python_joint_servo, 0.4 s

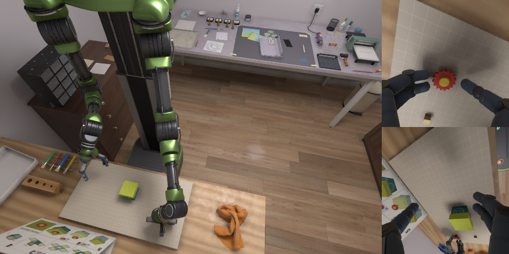R joints -33 -12 115 -38 -60 -118, 473 -47 960, 32 14 -94, -91 33 -26, 101, tips 0 -59 146, 12 59 147, -12 59 147. L joints 21 30 45 42 -84 75, 609 343 836, 1 -3 -100, 25 -97 4, 50, tips 0 34 131, 12 -33 131, -12 -33 131. Torso joints 742. Base. Camera 794 527 1940, -58 -13 -81, -22 98 0
right.servo_j([-0.573, -0.201, 2.006, -0.664, -1.053, -2.060])
right.gripper.move(0.101)
right.move_thumb(0.000, -0.059, 0.146)
right.move_index(0.012, 0.059, 0.147)
right.move_middle(-0.012, 0.059, 0.147)
left.servo_j([0.372, 0.530, 0.790, 0.733, -1.460, 1.309])
left.gripper.move(0.050)
left.move_thumb(0.000, 0.034, 0.131)
left.move_index(0.012, -0.033, 0.131)
left.move_middle(-0.012, -0.033, 0.131)
torso.move(0.742)
base.move(0.000, 0.000, 0.000)

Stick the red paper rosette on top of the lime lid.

right.move_thumb(0.000, -0.059, 0.145)
left.gripper.move(0.037)
left.move_thumb(0.000, 0.026, 0.130)
left.move_index(0.012, -0.025, 0.131)
left.move_middle(-0.012, -0.025, 0.131)
